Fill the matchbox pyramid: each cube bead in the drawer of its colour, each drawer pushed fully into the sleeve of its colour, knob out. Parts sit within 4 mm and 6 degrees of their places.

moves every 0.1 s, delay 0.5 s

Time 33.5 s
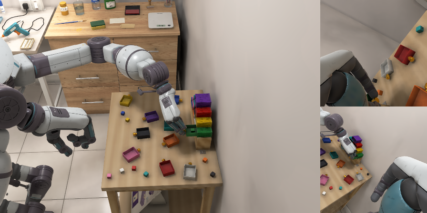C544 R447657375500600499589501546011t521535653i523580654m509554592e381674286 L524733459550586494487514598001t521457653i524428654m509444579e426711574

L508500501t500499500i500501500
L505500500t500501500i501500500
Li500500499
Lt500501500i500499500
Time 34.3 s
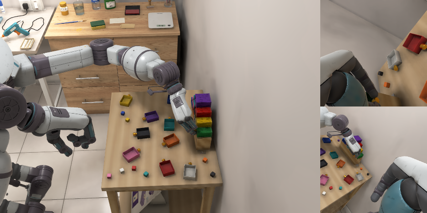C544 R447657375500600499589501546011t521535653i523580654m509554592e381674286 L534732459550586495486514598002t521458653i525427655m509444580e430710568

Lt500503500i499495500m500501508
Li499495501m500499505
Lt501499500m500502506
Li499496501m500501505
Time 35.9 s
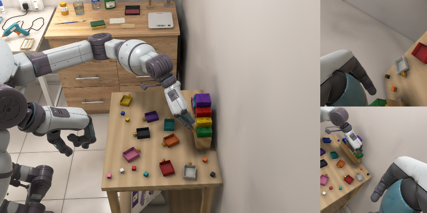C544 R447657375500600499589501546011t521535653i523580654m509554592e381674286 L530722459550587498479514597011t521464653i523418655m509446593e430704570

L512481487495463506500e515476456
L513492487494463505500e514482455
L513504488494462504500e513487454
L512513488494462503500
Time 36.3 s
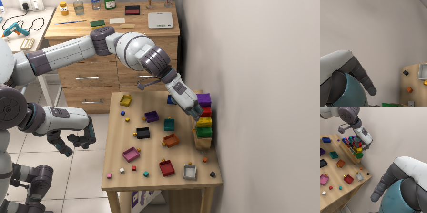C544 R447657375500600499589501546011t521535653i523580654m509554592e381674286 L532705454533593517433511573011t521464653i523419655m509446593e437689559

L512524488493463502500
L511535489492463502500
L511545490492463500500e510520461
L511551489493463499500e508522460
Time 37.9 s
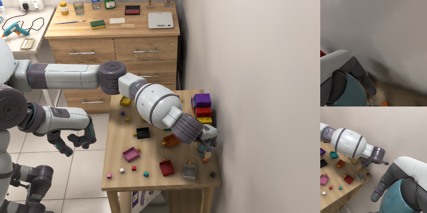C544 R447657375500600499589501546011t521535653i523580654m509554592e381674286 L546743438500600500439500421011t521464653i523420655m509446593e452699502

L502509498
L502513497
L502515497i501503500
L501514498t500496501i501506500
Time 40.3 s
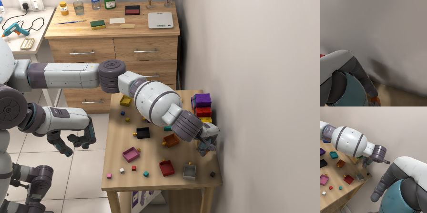C544 R447657375500600499589501546011t521535653i523580654m509554592e381674286 L546736438500600500436500423002t521458653i524427655m509445582e452697502

L471481525499524501500
L470504525499524501500
L473529524500523501500e484523557
L475545521500521501500e483529552
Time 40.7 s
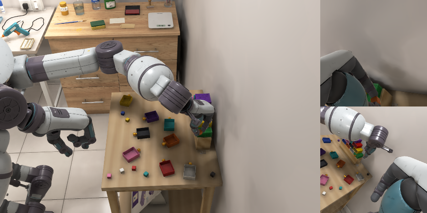C544 R447657375500600499589501546011t521535653i523580654m509554592e381675286 L538713443501600500422501438002t521458653i524427655m509445581e450683516

L476554519499519502500e482533547
L478556518499518502500e482538541
L483555514499514501500t502493499m500500499e484541531
L489552510499509501500
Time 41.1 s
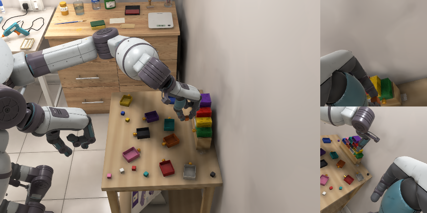C544 R447657375500600499589501546011t521535653i523580654m509554592e381674286 L525707453501600500405501468002t521458653i524427655m509445581e444681539

L494539504500505501500
L498526501
L500512500
hold
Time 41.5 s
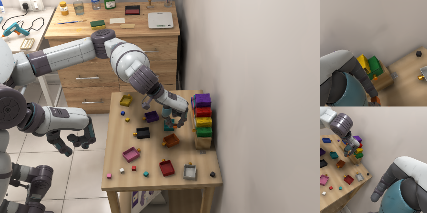C544 R447657375500600499589501546011t521535653i523580654m509554592e381674286 L515729461501600501400501495002t521458653i524427655m509445581e437693559

L500500500
hold
hold
L500503500
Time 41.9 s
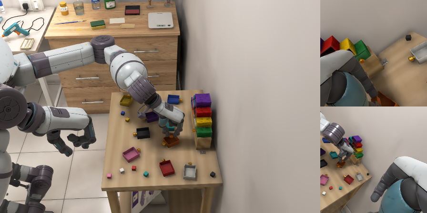C544 R447657375500600499589501546011t521535653i523580654m509554592e381674286 L513743463500600500400500501002t521459654i524427655m509445581e433705565

L500506500
L500509500499500500500
L500510500t501494498i501505498
L500510500t500498500i500502500
L500508500t500501500i500499500
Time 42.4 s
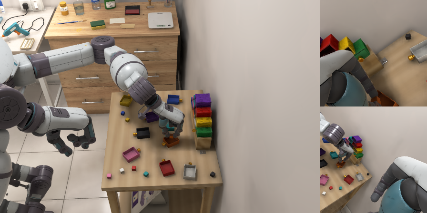C544 R447657375500600499589501546011t521535653i523580654m509554592e381674286 L513744463500600500400500501002t522459654i524427655m509445581e433705565

hold
Lt500501500
Lt500501500i500499500
Lt500503500i499497500
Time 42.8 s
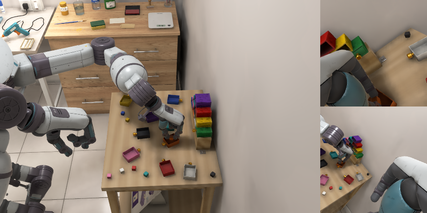C544 R447657375500600499589501546011t521535653i523580654m509554592e381674286 L513747463500600500400500501002t522459654i524427655m509445581e432708565

Lt500505499i499495499m500500503
Lt500503499m500501506
Lm500500504
Lm500502505
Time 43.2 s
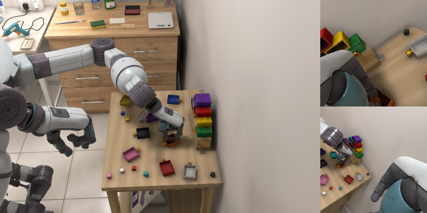C544 R447657375500600499589501546011t521535653i523580654m509554592e381674286 L513749463500600499400500501004t521460654i524425656m509445581e432709566

Lt500501500m499500508
Lt500497500i500502500m499500505
Lt500496500m500499498
L500502500500498500500t500497500m500500496
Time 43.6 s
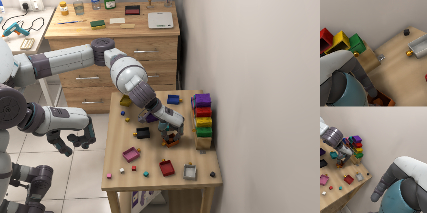C544 R447657375500600499589501546011t521535653i523580654m509554592e381674286 L513749463500600499400500501007t521462653i524424654m509446584e432709566

L499502500501497500500m500500496e502497498
L499502499501496500500m500499497e503496497
L499500499500495500500t500500501i500500501m500499506
L499500500t500497501i500502501
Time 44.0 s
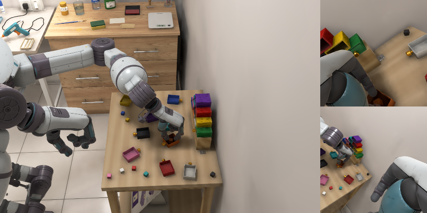C544 R447657375500600499589501546011t521535653i523580654m509554592e381674286 L513749463500600499400500501006t521461653i524423654m508446591e432709566

L500499501500497500500
L500500501500490500500t500498499m500500501
L500500500500480500500t500498499m500500498
L499501499500469500500t500497499i500503499m500500497e514499474
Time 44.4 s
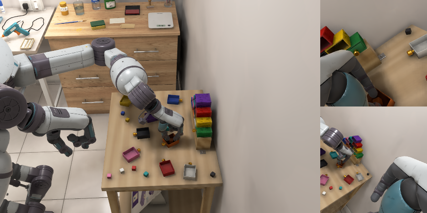C544 R447657375500600499589501546011t521535653i523580654m509554592e381675286 L513750463500600500400500498002t521458653i524425654m508446587e433708565

L500501499501463500500t500498500
L500500498501466500500e516495467
L500501499501473501500m500501499e513486474
L500500500501484501500i500501500
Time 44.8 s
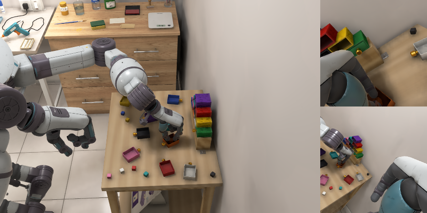C544 R447657375500600499589501546011t521535653i523580654m509554592e381675286 L513749463500600500400500491001t521457654i524426655m508445593e434708563

hold
hold
hold
L500493500e501484500
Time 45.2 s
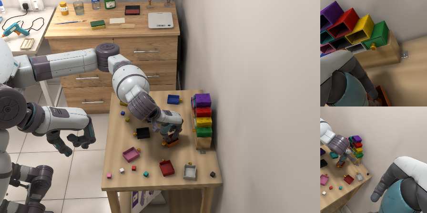C544 R447657374500600499589501546011t521535653i523580654m509554592e381674286 L513749463500600499417499445000t521455653i524428655m509445590e440708552

L500486500501501500500e500471503
L499481499502506500500t500501500i500499500e499465504
L497484498503512501500t500505500i499495500m500500502e497467506
L496490497505520502500t500507500i499494500e495475509
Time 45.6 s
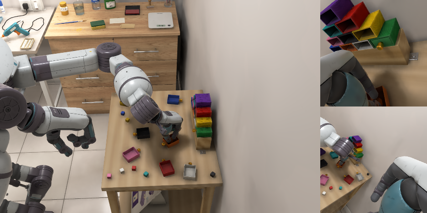C544 R447657375500600499589501546011t521535653i523580654m509554592e381674286 L512749463499600499425499433000t521455653i524428655m509446590e442705548

L495497495507528503500m500500503e494485511
L493501494509533502500e493492514
L493501494510535500500e492502518
L492502494510536499500i500499500e491505520
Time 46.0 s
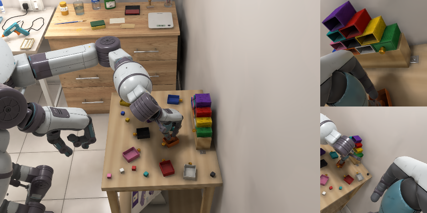C544 R447657375500600499589501546011t521535653i523580654m509554592e381674286 L513746463500600500424500434000t521455653i524428655m509446589e442695549

L491503495509536498500e489502522
L491502495509536497500e488498522
L490503495509536496500e487499523
L490503495508536495500e485501526
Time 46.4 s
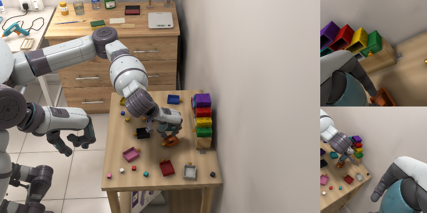C544 R447657375500600499589501546011t521535653i523580654m509554592e381674286 L510742461499599512405502469006t521461653i523423655m509446593e440687553

L491504496506536494500e483503528
L492504498505533493500e483503526
L492504499503528494500e484503523
L494502499502520496500
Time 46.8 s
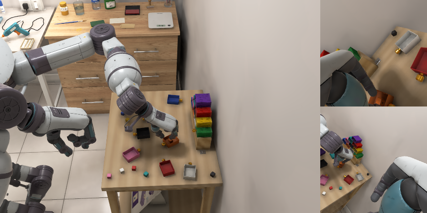C544 R447657375500600499589501546011t521535653i523580654m509554592e381674286 L508743459509597524401506515007t521461653i524422655m509446593e436687561

L497502499501513497500
hold
hold
hold
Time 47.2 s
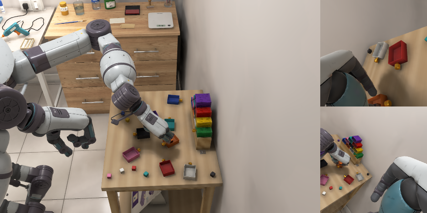C544 R447657375500600499589501546011t521535653i523580654m509554592e381674286 L504744457533591525426508567007t521461653i524422655m509446593e429688570

hold
L499504500
L499509500
L500514500
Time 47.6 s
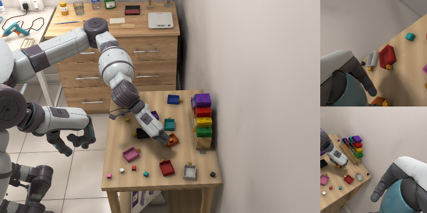C544 R447657375500600499589501546011t521535653i523580654m509554592e381674286 L503745457542589519442510581007t521461653i524422655m509446593e426688575

L501515501t500499500i500501500
L501514501t500496500i500504500
L501511501
L500506500t500496500i500504500
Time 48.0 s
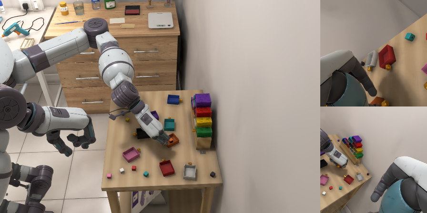C544 R447657375500600499589501546011t521535653i523580654m509554592e381674286 L503746456542589519442510581007t521461653i524422655m509446593e426689575

Li500503499
Lt502493498i501508498m500500497
L501502500499501501500t503488496i502512496m500501496
L501497500t503487496m500500496
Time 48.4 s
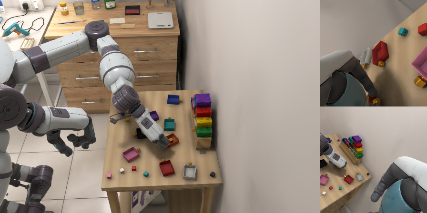C544 R447657375500600499589501546011t521535653i523580654m509554592e381674286 L503751457542589519442510581005t521460653i524423655m509446593e426693575

L501492500499500501500t503487496i502511496m500500496e499492501
L501488500t502490497i501509497m500500496
L500486500t502494499i501505499m500500496
Lt502495499i501503499m500500496
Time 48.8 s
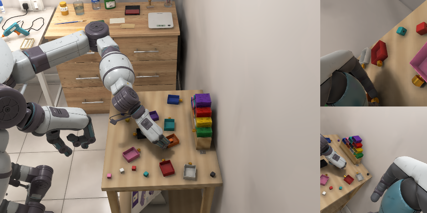C544 R447657375500600499589501546011t521535653i523580654m509554592e381674286 L503752457542589519442510581000t520457653i524428654m509446591e426693575

L500497500m500500496
Lm500500496
Lt501495499i500505499m500499497
L500499500
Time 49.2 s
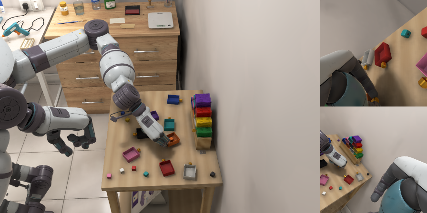C544 R447657375500600499589501546011t521535653i523580654m509554592e381674286 L503749457541590518442510581000t520456652i524428654m509446586e426691576

L500495500501500500500
L500491502501501499500
L501487507501504498500
L502486515501508499500
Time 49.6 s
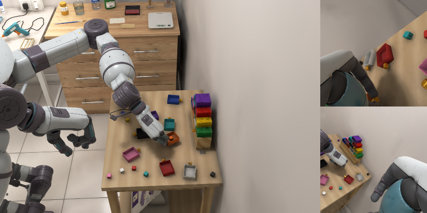C544 R447657375500600499589501546011t521535653i523580654m509554592e381674286 L503748457541590518442510581000t521456653i525427654m509446581e426690576

L503485525501513500500
L505486533501517500500t501493498i501507498m500499500e474485527
L506486536500519500500t501492498i501508498m500499499e471481528
L507487536499520501500t501490497i502509497e473488525
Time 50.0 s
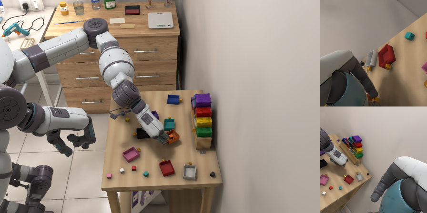C544 R447657375500600499589501546011t521535653i523580654m509554592e381674286 L503745457542589518444510582000t521457653i524427655m509445580e425689576

L508488536499520501500t501488497i502511497e477498521
L509489536500519501500t501487496i502512496e482510518
L513490533500517500500i502513496e490516511
L520495524499513501500t502487496e500515502
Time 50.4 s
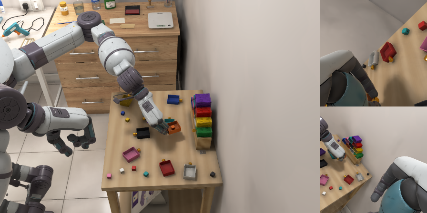C544 R447657375500600499589501546011t521535653i523580654m509554592e381674286 L505739468546588511461509592000t521456653i524427655m509445580e417685584

L524495514499508500500e508508494
L519500506e510506492
L512500501e507501494
L505499500t502489497i501512496
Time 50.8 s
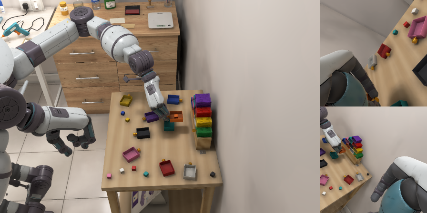C544 R447657375500600499589501546011t521535653i523580654m509554592e381674286 L507734481547588499485509599000t520456653i525427655m509444579e408683593

Lt502493498i500507497m500500499
Lt502495498i500505498
Lm500500501
L501500500m500500501
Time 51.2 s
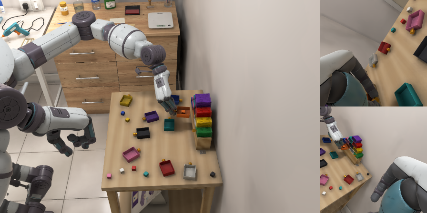C544 R447657375500600499589501546011t521535653i523580654m509554592e381675286 L516732488546588492499510599000t520455653i525428655m509444579e409688593

L504500500497499501500t501494499
L506500500496499501500
L506501500
L505500501
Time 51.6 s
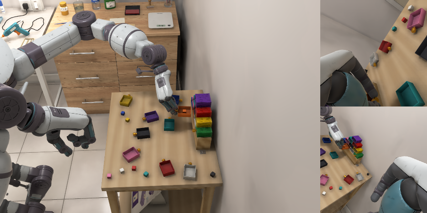C544 R447657375500600499589501546011t521535653i523580654m509554592e381674286 L517732488547588492498510599000t520456653i524427655m509444578e410688592

L503500503
L502500502500498500500
L503500498500494500500
L503500495500493500500
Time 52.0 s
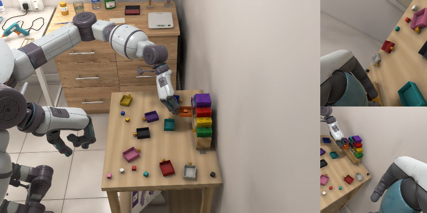C544 R447657375500600499589501546011t521535653i523580654m509554592e381674286 L518732488546588489497513599000t520456653i524427655m509444579e410689592

L502500495
hold
L500500501499499500500
hold
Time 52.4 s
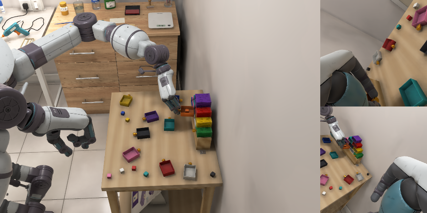C544 R447657375500600499589501546011t521535653i523580654m509554592e381674286 L520732488546588490496513599000t520456653i524427655m509444579e410689591

L500500500500500500500
L502500499501500500500
L505500498502498499500
L510501498502497498500e505490494
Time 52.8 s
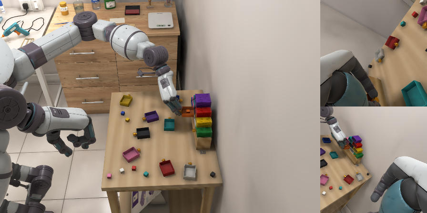C544 R447657374500600499589501546011t521535653i523580654m509554592e381674286 L521732487546588493490513599000t520456653i524427655m509444579e411688591

L515501498502498499500e509495491
L518500500e510499490
L519502500i501506498
L518499501
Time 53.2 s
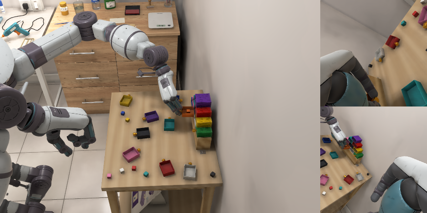C544 R447657375500600499589501546011t521535653i523580654m509554592e381674286 L521732487546588493489513599000t520456653i524427655m509444579e411688591

L513501500
L510499500t501496499i501504499
L506500500t500499500i500501500
L503500500t500501500i500499500
